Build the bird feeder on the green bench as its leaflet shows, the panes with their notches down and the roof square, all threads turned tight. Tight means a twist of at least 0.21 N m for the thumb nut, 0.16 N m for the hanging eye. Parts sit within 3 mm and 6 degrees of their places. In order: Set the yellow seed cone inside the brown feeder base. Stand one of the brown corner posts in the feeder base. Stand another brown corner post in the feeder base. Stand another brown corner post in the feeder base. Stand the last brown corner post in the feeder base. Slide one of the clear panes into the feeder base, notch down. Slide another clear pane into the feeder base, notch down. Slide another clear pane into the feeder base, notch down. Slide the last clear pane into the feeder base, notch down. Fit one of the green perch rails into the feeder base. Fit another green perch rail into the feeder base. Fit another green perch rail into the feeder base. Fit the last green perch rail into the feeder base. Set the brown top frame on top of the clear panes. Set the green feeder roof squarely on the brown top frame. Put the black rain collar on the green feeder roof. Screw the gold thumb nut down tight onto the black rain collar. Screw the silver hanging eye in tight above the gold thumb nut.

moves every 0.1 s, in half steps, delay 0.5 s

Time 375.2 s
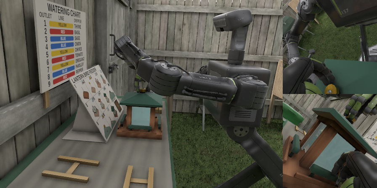C515 R510600518476582447466442426025t516520607i516575608m506543574r490541566l479539560e580571615 L507560493500600498432499427038t514480624i524427625m506427625r490459565l478460559e524532414

L500498500503406500500
L498498499501410498500e527434502
L500498500501408498500
L500498500500408500500
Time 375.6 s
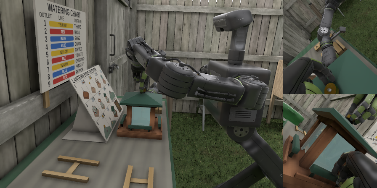C515 R510600518476582447466442426025t516519607i516575607m506543574r490541566l479539560e580571615 L507560493501600498499498400038t514480624i524427625m506427625r490460566l478460559e531525399

L500498500500404500500
L498498499500400500500
L498500499500400500500e505444588
L498500499501398498500
